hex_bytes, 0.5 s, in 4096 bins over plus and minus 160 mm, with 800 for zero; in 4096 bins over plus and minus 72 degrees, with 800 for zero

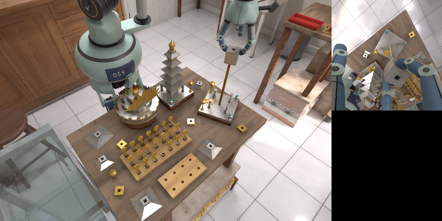R 213 371 587, 4 100 0, -43 1 -90, 80, tips 0 -88 145, 26 15 148, -24 13 147. Base. Camera 655, -2 76 65, 100 3 0

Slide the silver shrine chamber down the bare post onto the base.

7F08069C27EB80C7FA8AA800800800800800800800800800800800800
